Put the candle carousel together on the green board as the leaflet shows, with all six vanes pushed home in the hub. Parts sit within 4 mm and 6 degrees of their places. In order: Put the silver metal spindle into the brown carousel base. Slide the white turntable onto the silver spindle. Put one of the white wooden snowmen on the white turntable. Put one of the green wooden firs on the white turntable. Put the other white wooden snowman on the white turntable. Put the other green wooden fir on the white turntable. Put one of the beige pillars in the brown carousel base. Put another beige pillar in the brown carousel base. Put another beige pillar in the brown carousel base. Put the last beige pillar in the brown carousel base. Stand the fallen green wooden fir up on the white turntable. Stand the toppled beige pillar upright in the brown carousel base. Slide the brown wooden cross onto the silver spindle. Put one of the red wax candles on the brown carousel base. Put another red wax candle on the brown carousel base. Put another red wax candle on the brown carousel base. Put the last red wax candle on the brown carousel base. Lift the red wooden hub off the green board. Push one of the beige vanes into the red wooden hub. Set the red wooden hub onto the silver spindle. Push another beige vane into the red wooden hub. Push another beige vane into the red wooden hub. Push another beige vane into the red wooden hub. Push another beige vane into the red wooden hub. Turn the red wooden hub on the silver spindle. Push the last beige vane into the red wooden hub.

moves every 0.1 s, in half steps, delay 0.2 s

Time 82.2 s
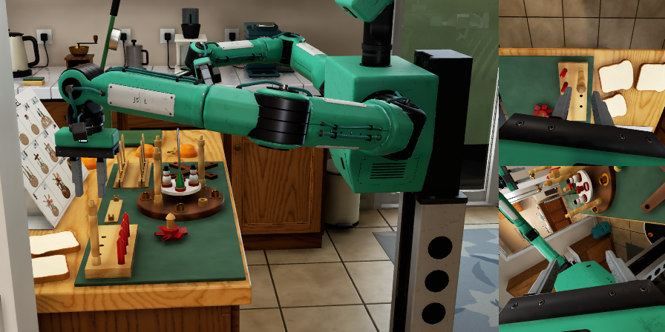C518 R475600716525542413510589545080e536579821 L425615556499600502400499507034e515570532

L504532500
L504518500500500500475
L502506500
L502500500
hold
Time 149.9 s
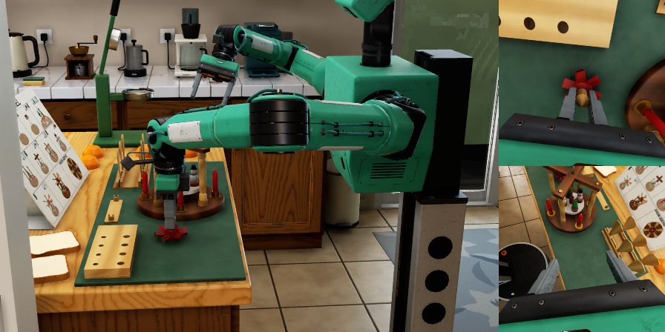C518 R472602717472576441404475513080e538587823 L457648602499600501499499600020e515572532

L511424531500470500500e496460518
L517402552500448500500e491442531
L520392564500436500500e488436539
L519392568500434500500e488436545
L517394572500434500500e487432555
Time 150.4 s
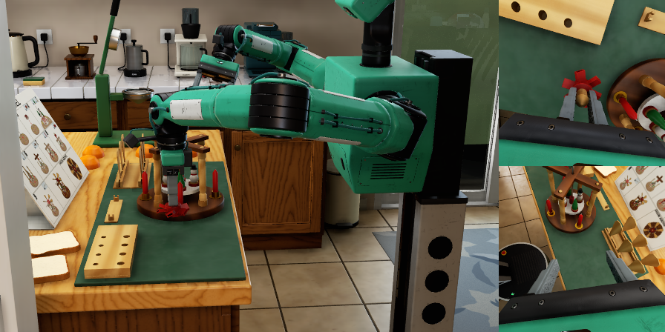C518 R472602717472576442404475513080e538587823 L459633608499600501476499597020e515563535

L512398578500432500500e486430565
L505406589502432500500e480434576
L497416596502434500500e477440588
L488428603502434500500e476444600
L484442599500438500500e478454600
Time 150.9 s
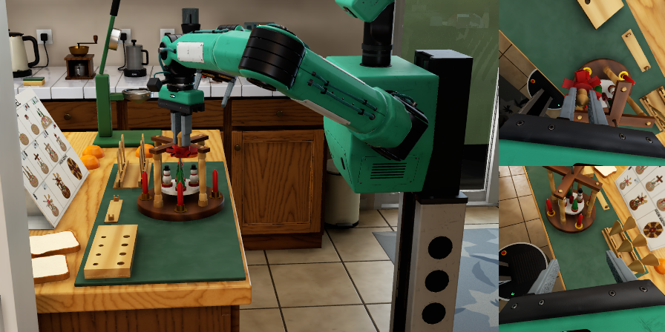C518 R472602717472576442404475513080e538587823 L462605629500600500423500564020e512544551

L484466577500452500500e482472581
L488492545502468502500
L494500516502484502500
hold
hold
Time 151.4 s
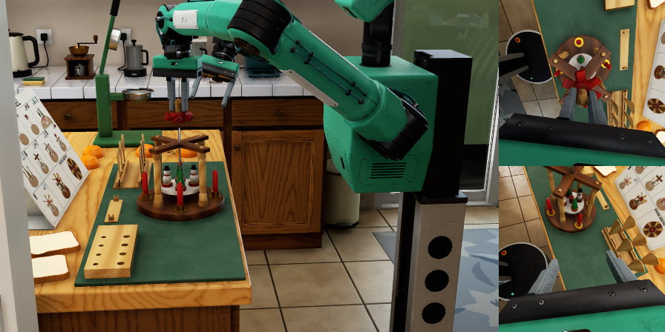C518 R472602718472576441404475513080e537587823 L458593653500600500402500519020e507534573

hold
L502500500
L504504500
L504508498
L504510496
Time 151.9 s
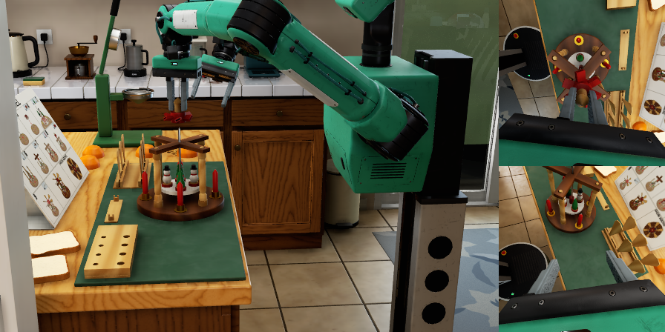C518 R472602717472576441404475513080e538587823 L458593653500600500402500517020e507533574

L504510496
L504510498
L504510498
L504510498
L502508498
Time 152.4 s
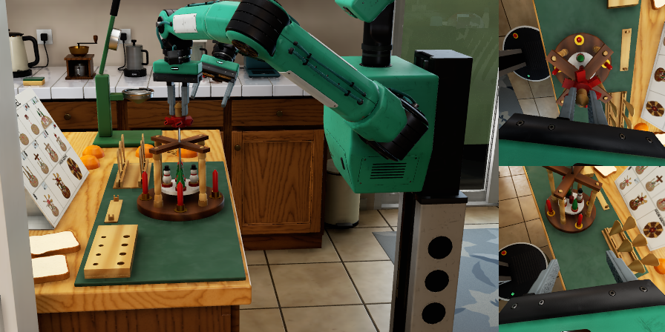C518 R472602717472576441404475513080e538587823 L458596653500600500402500517020e506534573

L502508498
L502510498
L504510498
L504510498
L502510498
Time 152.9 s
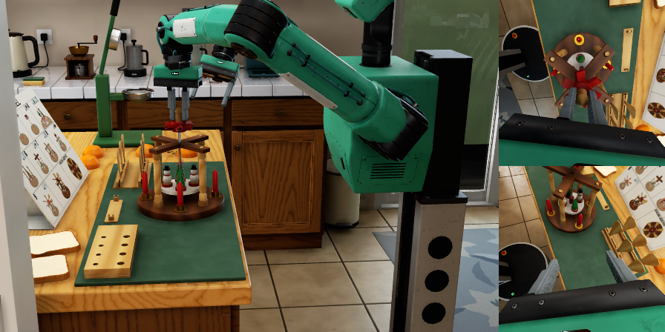C518 R472602717472576441404475513080e538587823 L458599653500600500402500517020e505536573

L502510498
hold
L504500498
hold
hold
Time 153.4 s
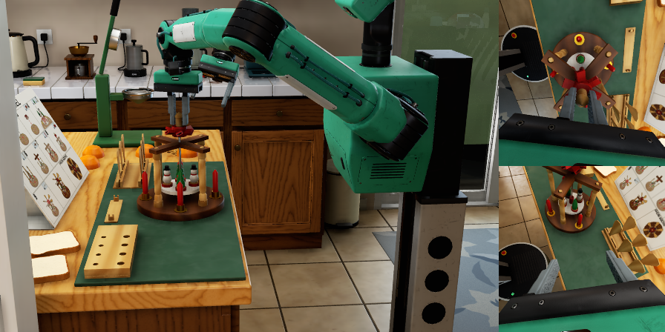C518 R472602717472576441404475513080e538587823 L458602653500600500402500517020e505537573

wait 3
L500500496
hold
L502500496
hold
hold
R479512484510498497460
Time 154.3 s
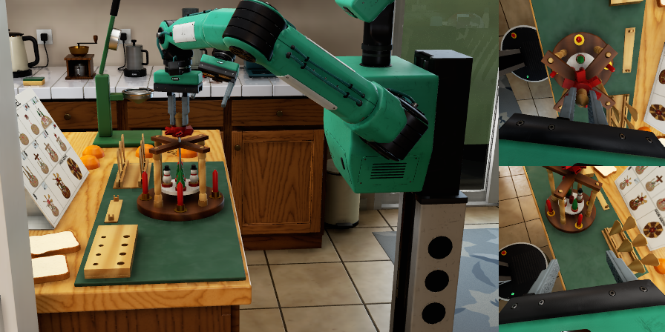C518 R472602717472576441404475513080e538587823 L458602653500600500402500517020e505537573

R455526469521494492460
R428542455531492487460
R409552445538492486475e358472414
R401556440542492486500e356466391
R403552442544492486500e367476380
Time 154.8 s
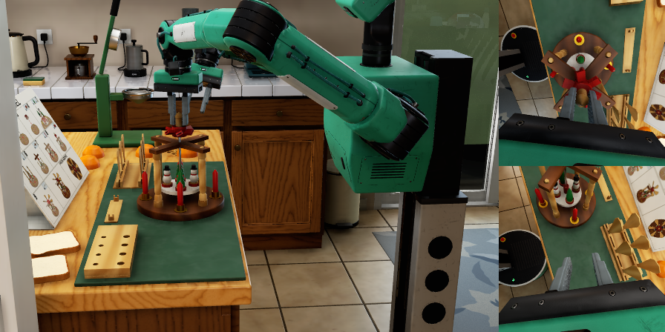C518 R459609710481587455402481505025e521585815 L458602653500600500402500517020e505537573

R403552444544490484500e377480365
R405552446542490486500
R422540454535492489500
R445528466527494493500
R472512483514498497500
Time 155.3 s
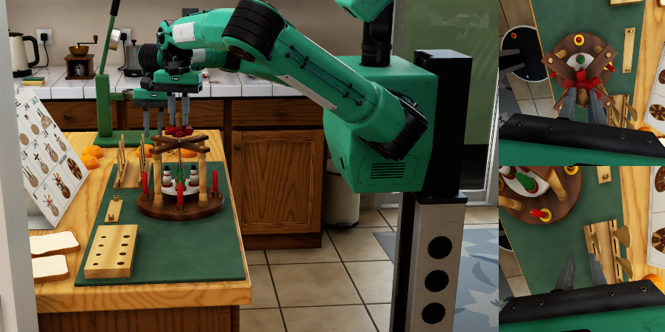C518 R433624695497599490400496491024e487578782 L458602653500600500402500517020e505537573

hold
hold
hold
hold
R498522498
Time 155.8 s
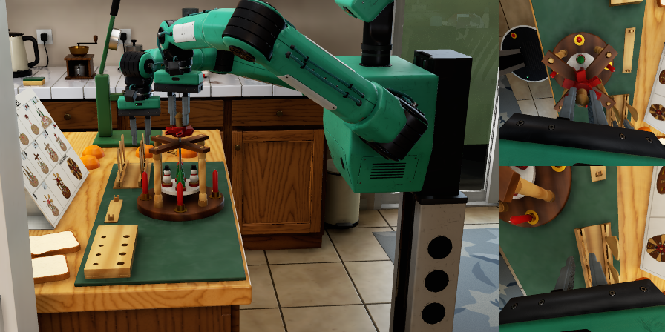C518 R427627692500600499401500489024e480577769 L458602653500600500402500517020e505536573

R498544500
R500552500
R502546500
R502532500
R502518498500500502476
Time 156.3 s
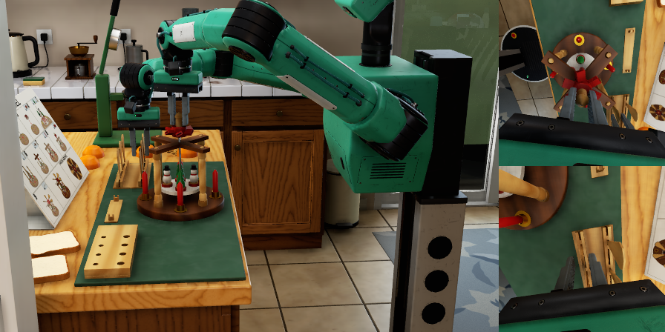C518 R426636692500600499401500489024e479581770 L458602653500600500402500517020e505537573

R502508498
R502500498500500500500
R502498500
R502494500
R502472498
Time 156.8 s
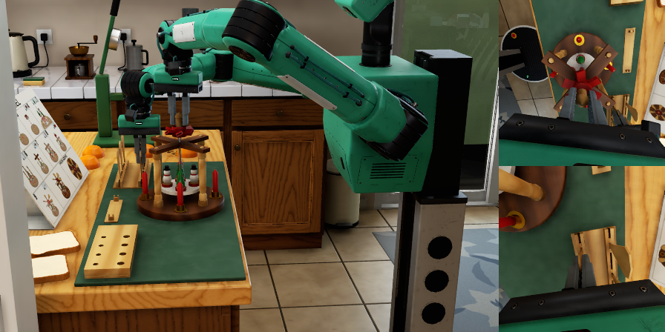C518 R426640692499600499401499489002e479583770 L458602653500600500402500517020e505537573

R502448498500496502500
R506444497491484513500
R511454495484472525500
R515458493477460534500
R517462492472452539500
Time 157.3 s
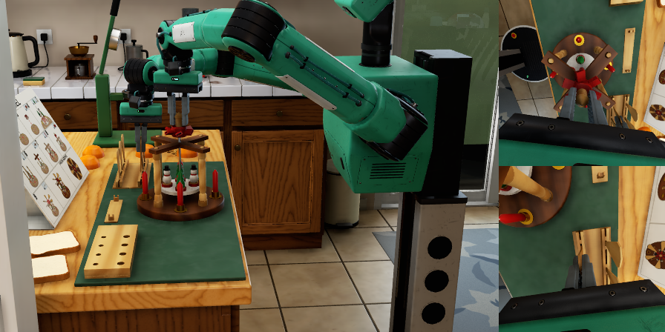C518 R427630692493600494402492481002e480580772 L458602653500600500402500517020e505536573

R517462490470448541500e545520571
R519460490470448541500e548524567
R521460488470448541500e552530567
R523460488470448543500
R525460488470448543500
